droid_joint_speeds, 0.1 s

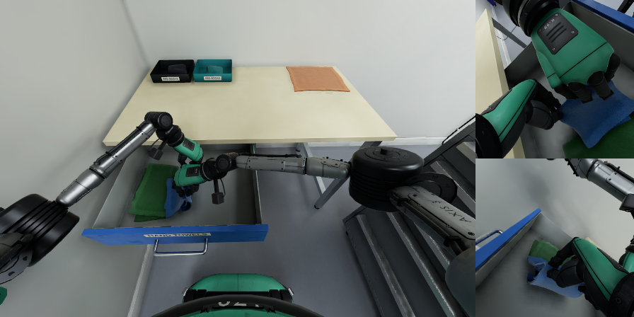R joints 70 13 -98 79 107 -23 -50, 410 185 769, 0 31 -95, 0 95 31, 4, tips 15 33 125, 22 51 126, 7 53 128, -13 49 122, -28 49 110. L joints 47 33 -43 79 66 -83 -63, 515 183 767, 1 29 -96, 0 96 29, 3, tips 17 -32 125, 21 -51 126, 3 -49 126, -12 -47 122, -27 -49 109. Torso joints 249. Base. Head 0 44. Camera 133 0 1296, 63 0 -78, 0 -100 0

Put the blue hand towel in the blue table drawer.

[0.01, 0.13, -0.14, 0.05, 0.29, 0.11, -0.30, 1.00, 0.000, 0.000, 0.000, 0.000, 0.000, 0.000, 0.000, 0.000, 0.000, 0.000, 0.000, 0.000, 0.000, 0.000, 0.000, 0.00, -0.15, -0.09, -0.09, -0.10, 0.10, 0.06, 1.00, 0.000, 0.000, 0.000, 0.000, 0.000, 0.000, 0.000, 0.000, 0.000, 0.000, 0.000, 0.000, 0.000, 0.000, 0.000, -0.001, 0.000, 0.000, 0.00, 0.00, 0.00]
